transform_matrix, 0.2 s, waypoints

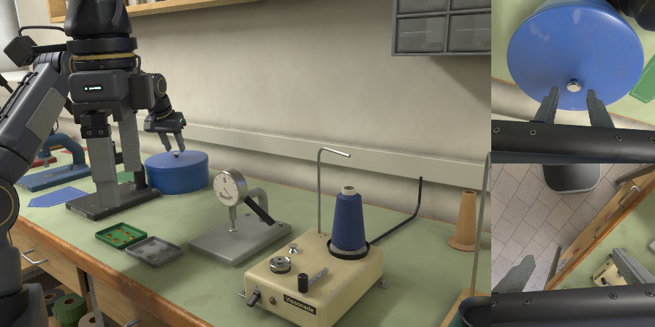R 370 -12 1160, 0 0 -100, 0 100 0, 110. L 331 815 984, 17 39 -91, -91 41 0, 39. Camera 492 -478 1307, 4 96 -29, 100 -6 -5
right matrix: -1.000 0.000 -0.002 0.370 0.000 1.000 -0.003 -0.012 0.002 -0.003 -1.000 1.160; gripper: 0.110
left matrix: -0.369 -0.914 0.170 0.331 -0.828 0.406 0.386 0.815 -0.421 0.002 -0.907 0.984; gripper: 0.039

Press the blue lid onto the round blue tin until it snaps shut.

right matrix: -1.000 -0.001 -0.001 0.370 -0.001 1.000 -0.001 -0.013 0.001 -0.001 -1.000 1.160
left matrix: -0.362 -0.917 0.169 0.331 -0.831 0.400 0.388 0.817 -0.423 0.001 -0.906 1.062; gripper: 0.110
